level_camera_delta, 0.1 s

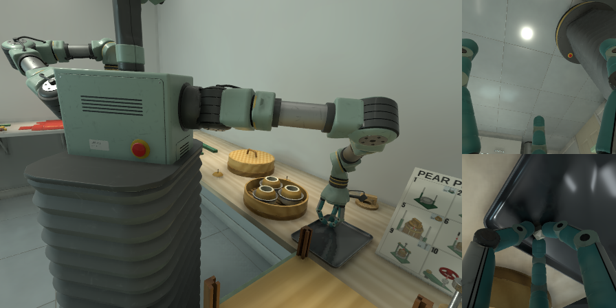R 391 471 710, 0 100 0, -69 0 -72, 12, tips 0 -15 147, 11 6 147, -12 7 147. L -496 139 991, 0 100 0, 99 0 -14, 142, tips 0 82 147, 71 -41 147, -71 -41 147. Base. Camera 490, 2 30 95, 100 -5 0

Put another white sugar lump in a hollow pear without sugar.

R500487500500500500488t500502499i497499499m504498499 L500500500500500500500 B500500500
